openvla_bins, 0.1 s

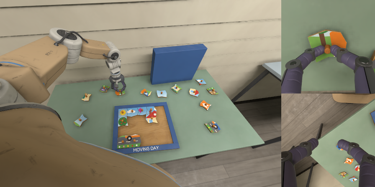R 404 164 254, 0 62 79, -85 -41 32, 33, tips 0 -25 146, 0 25 146. L -149 -24 785, 0 62 79, -99 13 -10, 7, tips 0 11 146, 0 -13 147. Base. Head 31 52. Camera 628, 0 -62 -78

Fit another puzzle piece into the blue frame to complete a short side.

128 128 128 128 128 128 69 128 128 128 128 128 128 128 128 128 128 128 128 0 128 128 128 128 128 128 128 128 128 128 128
